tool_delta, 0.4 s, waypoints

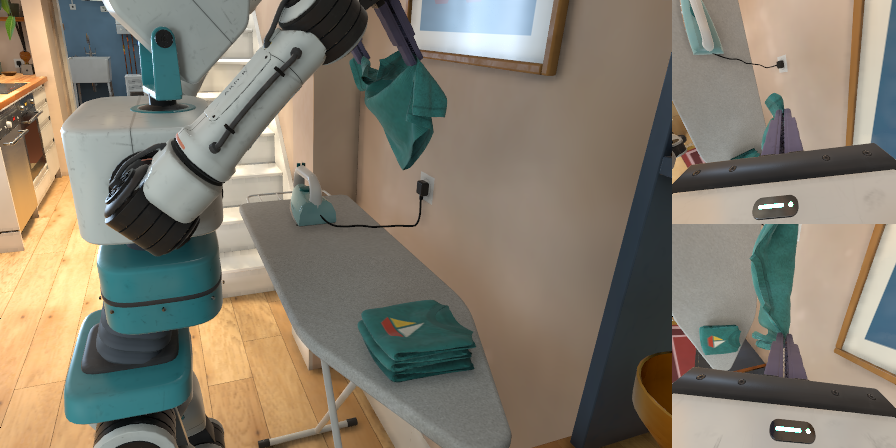R 138 54 940, 53 83 19, 78 -56 27, 4. L 59 70 1168, 54 82 18, 78 -57 27, 3. Base. Camera 1434, 1 38 93, 100 -2 0

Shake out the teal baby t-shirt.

R500421574499500500501 L500421575499500500498 B500500500
